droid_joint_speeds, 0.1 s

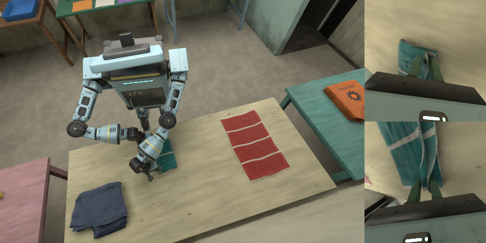R joints 82 27 -108 112 -118 44 -97, 320 10 845, -1 48 -88, 16 -86 -48, 23. L joints 74 -15 -74 31 41 -102 55, 511 42 849, -8 47 -88, 15 -87 -48, 24. Torso joints 502. Base. Camera 838 208 2000, -50 2 -86, 11 99 -4

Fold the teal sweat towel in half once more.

[0.00, 0.00, 0.00, 0.00, 0.00, 0.00, 0.00, 0.78, 0.00, 0.00, 0.00, 0.00, 0.00, 0.00, 0.00, 0.79, 0.000, 0.000, 0.000, 0.00]
